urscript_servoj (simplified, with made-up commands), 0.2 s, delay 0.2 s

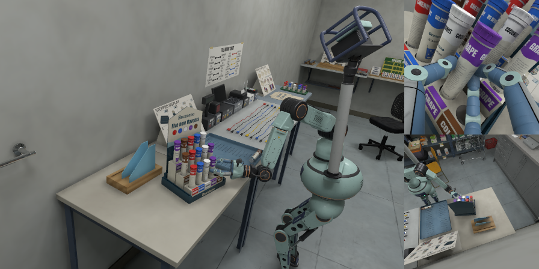R joints -61 57 100 -146 78 -106, 424 558 111, 89 46 0, 46 -89 0, 18, tips 0 -30 149, 7 8 147, -7 8 147. Torso joints 278. Base. Camera -80 1707 853, 41 -81 -41, -86 -49 11
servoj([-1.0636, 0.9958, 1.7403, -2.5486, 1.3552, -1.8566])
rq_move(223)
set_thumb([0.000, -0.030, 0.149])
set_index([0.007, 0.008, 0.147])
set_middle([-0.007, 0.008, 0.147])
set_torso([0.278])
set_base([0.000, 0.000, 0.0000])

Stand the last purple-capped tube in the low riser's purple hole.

servoj([-1.0640, 0.9956, 1.7398, -2.5479, 1.3545, -1.8575])
rq_move(210)
set_thumb([0.000, -0.048, 0.146])
set_index([0.007, -0.004, 0.145])
set_middle([-0.006, -0.005, 0.144])
